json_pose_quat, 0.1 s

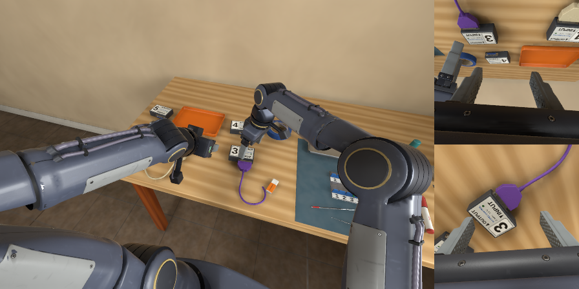R 535 116 118, 0 13 -99, -95 31 4, 92. L 415 236 202, 70 0 -71, 0 100 0, 67. Camera 46 33 644, 63 27 -73, 40 -92 0
{"right": {"position": [0.535, 0.116, 0.118], "rotation": [0.039, -0.584, 0.809, 0.053], "gripper": 0.092}, "left": {"position": [0.415, 0.236, 0.202], "rotation": [0.378, 0.000, 0.926, 0.001], "gripper": 0.067}}

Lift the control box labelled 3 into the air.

{"right": {"position": [0.555, 0.152, 0.101], "rotation": [0.049, -0.685, 0.724, 0.058]}, "left": {"position": [0.416, 0.235, 0.201], "rotation": [0.382, -0.001, 0.924, -0.002]}}
